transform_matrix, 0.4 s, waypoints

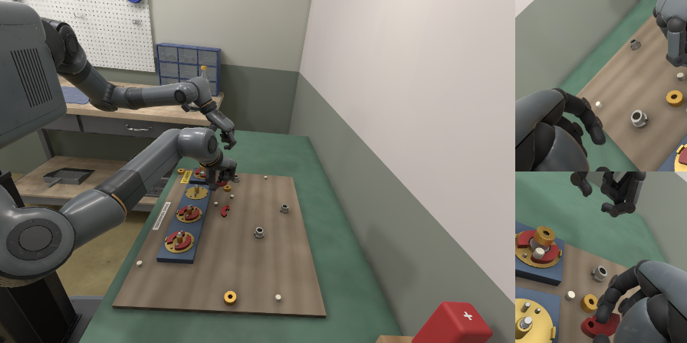R 508 141 66, 2 3 -100, 49 87 4, 3, tips 17 31 107, 25 56 110, 6 44 65, -13 41 58. L 499 333 108, 0 0 -100, -96 29 0, 12, tips 17 -26 107, 26 -66 109, 6 -44 74, -13 -41 66. Base. Camera 558 -513 512, 8 86 -51, 99 -4 10
right matrix: -0.869 0.494 0.021 0.508 0.494 0.869 0.029 0.141 -0.004 0.035 -0.999 0.066; gripper: 0.003; thumb: 0.017 0.031 0.107; index: 0.025 0.056 0.110; middle: 0.006 0.044 0.065; ring: -0.013 0.041 0.058
left matrix: -0.291 -0.957 -0.002 0.499 -0.957 0.291 -0.003 0.333 0.003 0.001 -1.000 0.108; gripper: 0.012; thumb: 0.017 -0.026 0.107; index: 0.026 -0.066 0.109; middle: 0.006 -0.044 0.074; ring: -0.013 -0.041 0.066
base: 0.000 0.000 0.000

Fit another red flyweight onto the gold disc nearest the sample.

right matrix: -0.932 0.363 0.002 0.454 0.363 0.931 0.027 0.126 0.008 0.026 -1.000 0.053; gripper: 0.000; thumb: 0.018 0.035 0.106; index: 0.025 0.052 0.107; middle: 0.006 0.045 0.063; ring: -0.013 0.041 0.057
left matrix: -0.291 -0.957 -0.002 0.500 -0.957 0.291 -0.002 0.333 0.003 0.001 -1.000 0.107; thumb: 0.017 -0.026 0.108; ring: -0.013 -0.040 0.066
